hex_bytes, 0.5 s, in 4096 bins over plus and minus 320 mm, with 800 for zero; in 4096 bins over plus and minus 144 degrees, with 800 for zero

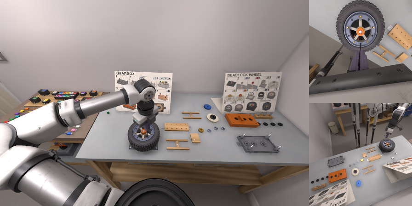R -37 453 323, 0 100 0, 70 0 71, 2. Base. Head 0 42. Camera 626, 0 67 74, 100 0 0

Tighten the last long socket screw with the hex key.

8028018287FF801852FFF800800800800800
